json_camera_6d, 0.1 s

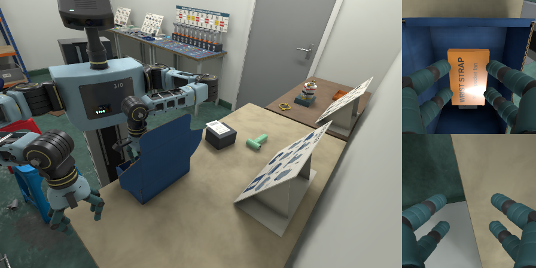R -314 221 539, -1 86 52, 79 -31 53, 49, tips 19 -33 131, 19 32 131, -19 33 131, -19 -32 131. L -219 103 761, -7 81 58, -74 -43 52, 38, tips 19 26 130, 19 -28 131, -19 -28 131, -19 26 131. Base. Camera 1460, 7 -81 -58
{"right": {"position": [-0.314, 0.221, 0.539], "rotation": [-0.618, -0.409, 0.672, 0.786, -0.314, 0.532], "gripper": 0.049, "thumb": [0.019, -0.033, 0.131], "index": [0.019, 0.032, 0.131], "middle": [-0.019, 0.033, 0.131], "ring": [-0.019, -0.032, 0.131]}, "left": {"position": [-0.219, 0.103, 0.761], "rotation": [-0.669, 0.394, -0.630, -0.740, -0.432, 0.516], "gripper": 0.038, "thumb": [0.019, 0.026, 0.130], "index": [0.019, -0.028, 0.131], "middle": [-0.019, -0.028, 0.131], "ring": [-0.019, 0.026, 0.131]}, "base": [0.000, 0.000, 0.000]}

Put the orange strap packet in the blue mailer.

{"right": {"position": [-0.314, 0.221, 0.539], "rotation": [-0.618, -0.408, 0.672, 0.786, -0.314, 0.532], "gripper": 0.049, "thumb": [0.019, -0.033, 0.131], "index": [0.019, 0.032, 0.131], "middle": [-0.019, 0.033, 0.131], "ring": [-0.019, -0.033, 0.131]}, "left": {"position": [-0.223, 0.151, 0.795], "rotation": [-0.669, 0.391, -0.631, -0.739, -0.432, 0.516], "gripper": 0.023, "thumb": [0.019, 0.007, 0.124], "index": [0.019, 0.005, 0.118], "middle": [-0.019, 0.005, 0.117], "ring": [-0.019, -0.005, 0.118]}, "base": [0.000, 0.000, 0.000]}
